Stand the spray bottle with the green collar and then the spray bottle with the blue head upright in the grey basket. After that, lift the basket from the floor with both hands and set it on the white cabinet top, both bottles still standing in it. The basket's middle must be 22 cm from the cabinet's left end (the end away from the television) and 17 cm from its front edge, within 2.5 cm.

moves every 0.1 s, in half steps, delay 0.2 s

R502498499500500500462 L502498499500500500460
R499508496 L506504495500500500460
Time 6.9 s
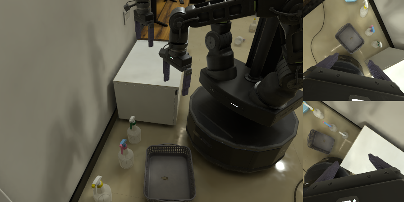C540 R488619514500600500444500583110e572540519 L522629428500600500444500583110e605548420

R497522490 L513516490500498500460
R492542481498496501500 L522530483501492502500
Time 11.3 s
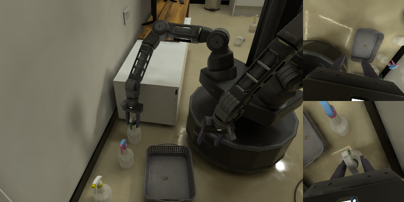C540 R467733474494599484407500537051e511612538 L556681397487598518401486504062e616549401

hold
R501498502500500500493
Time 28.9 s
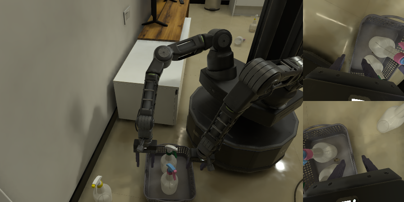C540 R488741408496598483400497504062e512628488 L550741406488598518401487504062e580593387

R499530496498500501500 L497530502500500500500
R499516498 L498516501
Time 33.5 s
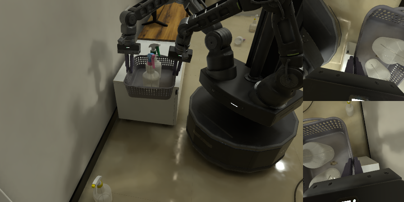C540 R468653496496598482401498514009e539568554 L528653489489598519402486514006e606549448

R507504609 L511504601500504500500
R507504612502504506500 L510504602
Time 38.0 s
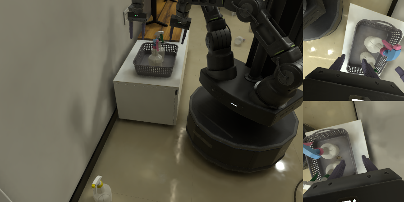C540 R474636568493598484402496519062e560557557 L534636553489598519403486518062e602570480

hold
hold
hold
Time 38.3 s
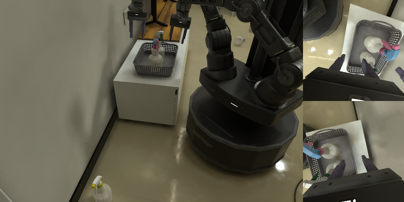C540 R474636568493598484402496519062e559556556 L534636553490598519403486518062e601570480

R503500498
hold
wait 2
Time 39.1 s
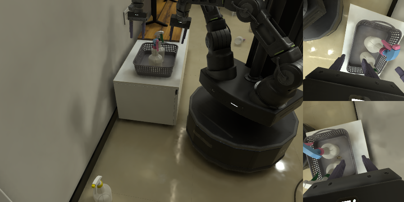C540 R475636568493598484402497519062e560556556 L534636553490598519403486518062e602570480

hold
hold
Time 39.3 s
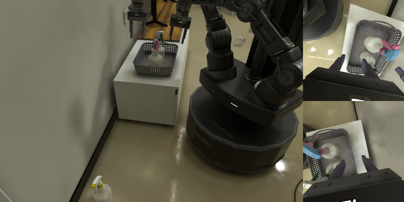C540 R475636568493598484402497519062e560556556 L534636553490598519403486518062e602570480

hold
hold
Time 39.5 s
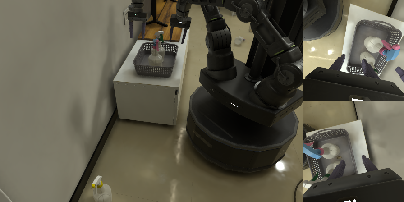C540 R475636568493598484402497519062e560556556 L534636553490598519403486518062e602570480

done
